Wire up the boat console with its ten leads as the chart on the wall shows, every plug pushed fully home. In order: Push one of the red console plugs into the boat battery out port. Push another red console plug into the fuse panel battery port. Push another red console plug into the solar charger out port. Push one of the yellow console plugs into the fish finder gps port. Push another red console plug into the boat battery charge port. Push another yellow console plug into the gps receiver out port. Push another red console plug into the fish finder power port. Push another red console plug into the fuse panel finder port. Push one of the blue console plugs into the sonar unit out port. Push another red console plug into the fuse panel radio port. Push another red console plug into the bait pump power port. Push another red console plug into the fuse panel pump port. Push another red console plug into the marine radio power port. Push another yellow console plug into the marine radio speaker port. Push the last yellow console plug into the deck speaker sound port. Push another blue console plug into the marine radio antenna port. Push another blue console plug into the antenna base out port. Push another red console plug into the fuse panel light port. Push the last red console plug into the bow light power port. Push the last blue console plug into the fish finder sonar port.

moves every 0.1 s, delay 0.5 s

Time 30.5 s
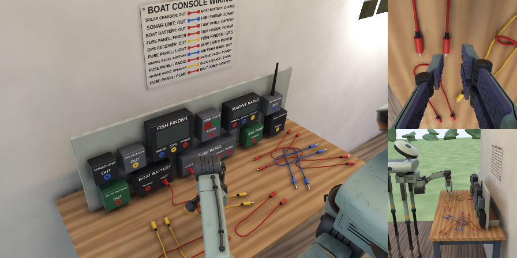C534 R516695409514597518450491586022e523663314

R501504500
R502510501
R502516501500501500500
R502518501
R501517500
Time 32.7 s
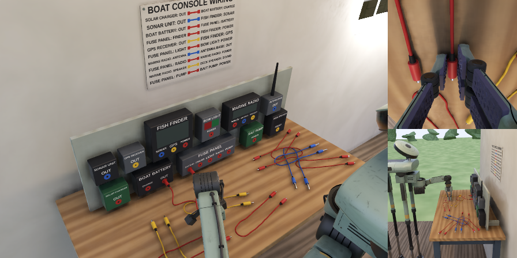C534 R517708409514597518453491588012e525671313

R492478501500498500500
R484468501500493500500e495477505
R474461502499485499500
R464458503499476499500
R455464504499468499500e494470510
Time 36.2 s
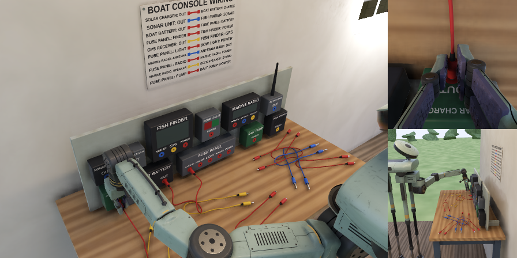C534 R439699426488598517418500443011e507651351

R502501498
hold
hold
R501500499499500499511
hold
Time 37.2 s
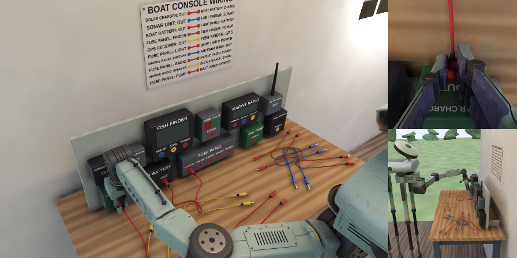C534 R438699427487598518418500443011e507652350

hold
R501500499
R505497493
R509493486
R513483480
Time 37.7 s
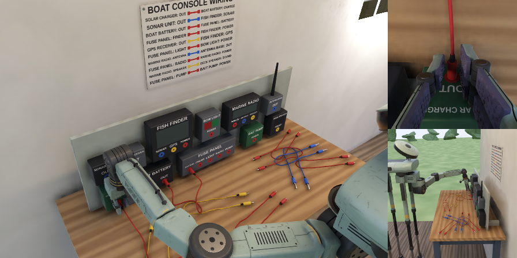C534 R438699427488598518418500443023e507651350

R515475478
R519468474e513482472
R524468472500502500500e516481469
R536481481499505501500
R549497494497508502500
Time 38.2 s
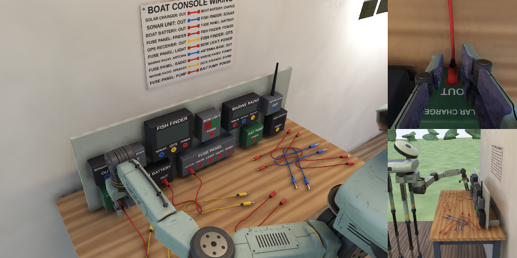C534 R441697422487598518418500443023e509650343

R554505507497509503500e512498479
R553509513497510502500e509498485
R540518513498508501500e503504493
R524527510499505501500e500510496
R512526507
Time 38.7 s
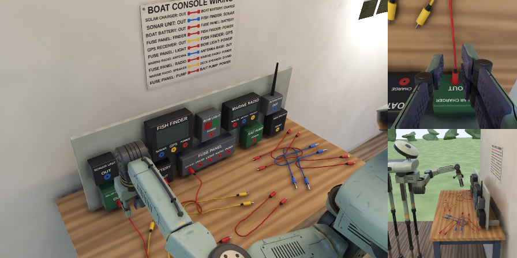C534 R454684411486597518416498446023e515644330

R506520504500502499500
R502510502
R501504501
hold
hold
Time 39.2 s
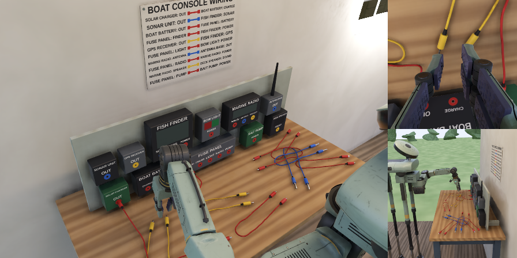C534 R477693416483597516409491459023e519646322

hold
hold
hold
R499499500
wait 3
R500504499500504500500
R500508499500509500500
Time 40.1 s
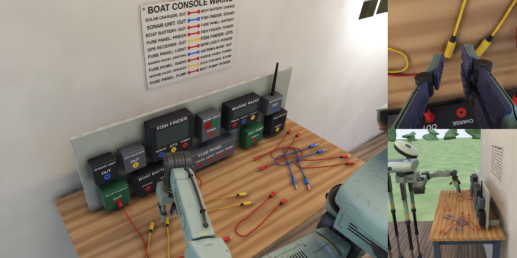C534 R478697416484597516409492460023e518648322

R499511499500514500500
R499513498500516501500
R499517498500514501500e502510495
R499520499500510500500
R499517500
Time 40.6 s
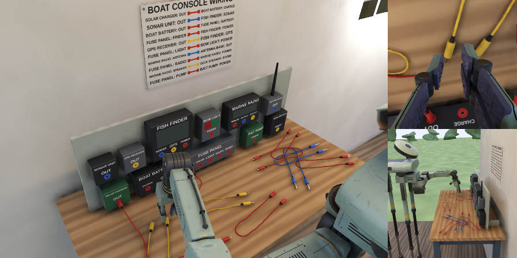C534 R478698416485597517406492466023e518650322

R500511500500501500500
R501506499
hold
hold
R500501500499500500477
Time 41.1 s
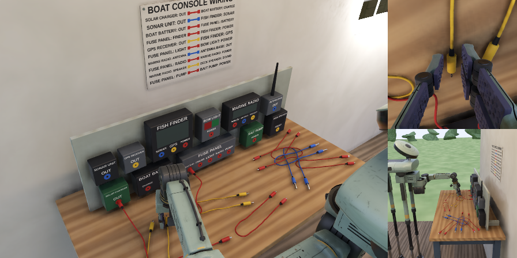C534 R477707416489597520401491487023e519656320

hold
R500501499500500500500
R500501499
hold
hold
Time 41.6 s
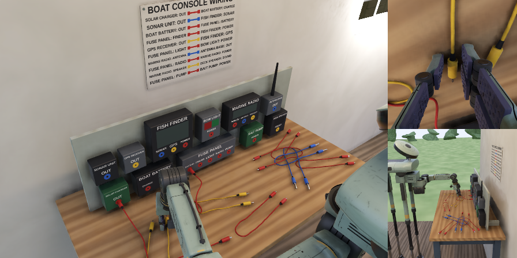C534 R478708416489597520401491487022e519657320

hold
hold
R501500501
R501493503
R502484505
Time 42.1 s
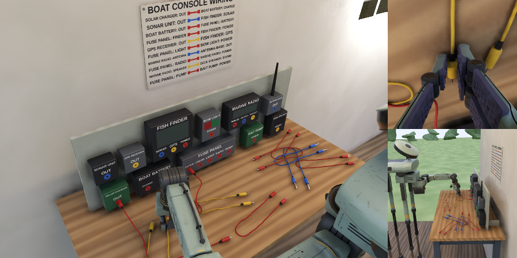C534 R477708416489597520401491487012e519657320

R504473509500498499500e497483507
R506464515500495499500e495477512
R510457522500491499500e492473521
R514453528501488498500e492470525
R516450531501486497500e493467529
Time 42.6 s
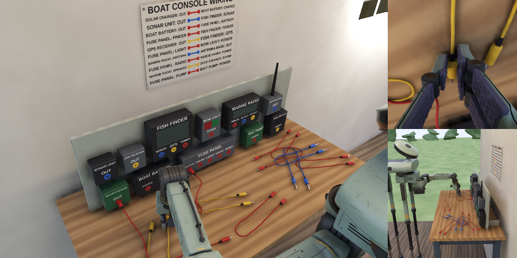C534 R478706416489597520401491487011e518656321

R516451532501485497500e495467531
R518455536502483497500e496469534
R518465538502483497500e497473535
R512479539502486498500e496480535
R504494535501489499500
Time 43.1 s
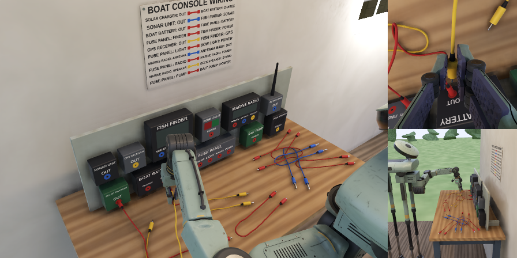C534 R483684427488598519404494472011e515644329

R497501527501494499500
R493502517501498500500
R495501507
R498500502
hold
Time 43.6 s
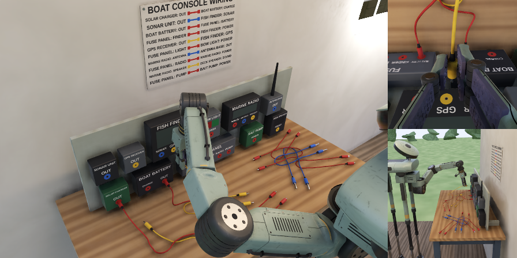C534 R491666449488598517417499444011e513627351

hold
hold
hold
R498500503
R496500506
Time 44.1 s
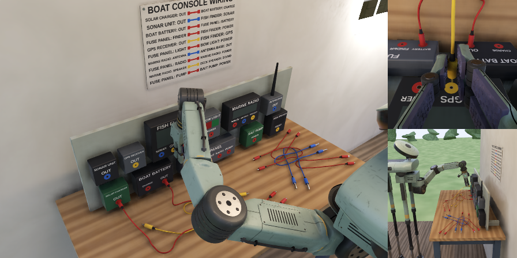C534 R489667453488598518418500443011e512628356

R496500507
R497500505
R498500504
R498500503
hold
R499500501500500500500
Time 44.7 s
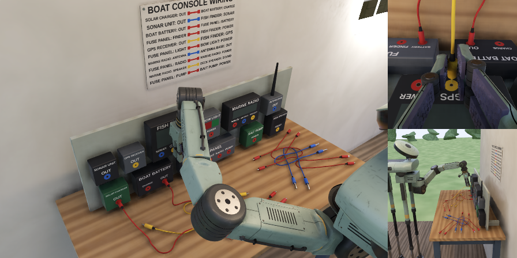C534 R488667455488598518418500443011e511628357

hold
R500500500
R500500500500500500500
R498500502
R497500505
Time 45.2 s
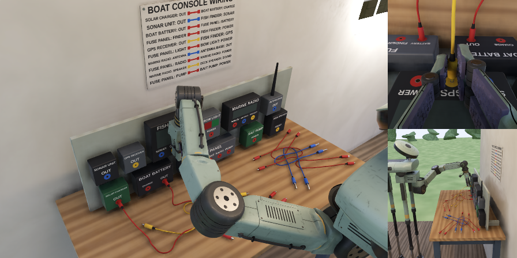C534 R487667457488598518418500443011e511628360

R496500506e501497506
R495501507
R495501507
R495501507
R495501507
hold
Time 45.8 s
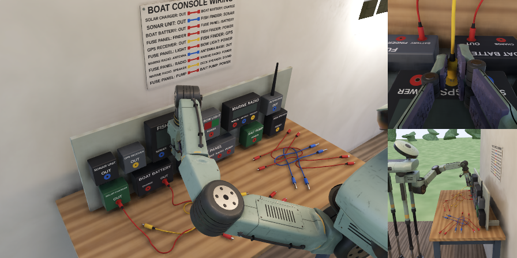C534 R487667457488598517418500443011e511628361

R499501501
R501501498
hold
R502500498
hold
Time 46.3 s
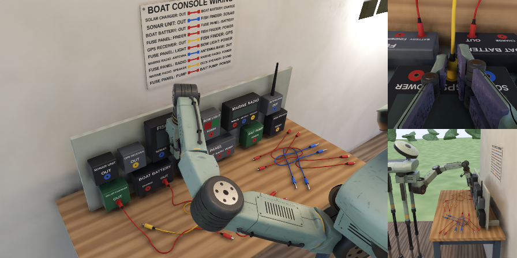C534 R486666459489598516418500443011e511628363

hold
R501500498499500499511
hold
hold
hold
hold
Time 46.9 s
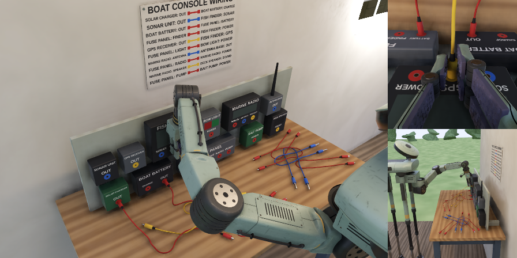C534 R486667459487598518418500443011e511628362

hold
R503498496
R508494489
R513486481500501500500e500505483
R517476476e502502481
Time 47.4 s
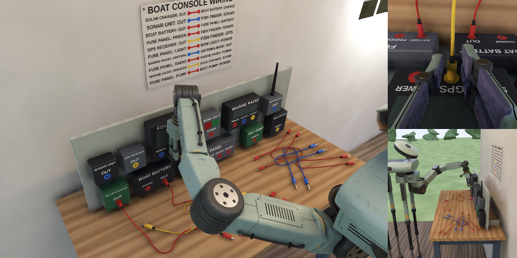C534 R486667458488598517418500443023e511628362

R521472469500507500500e506497474
R527474461499517500500e508499466
R527485461499527500500e509503464
R522501468499537500500e505514469
R518511475499542501500e499525478
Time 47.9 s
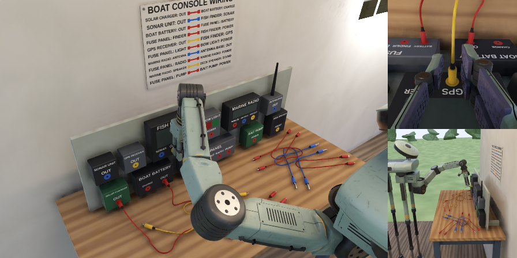C534 R491661451488598518417500444023e512628355

R516515479499544501500e499523481
R514515481499543501500e504510482
R514515480500543500500e507506481
R514515481500542500500e506507483
R514514481500542501500e506505485
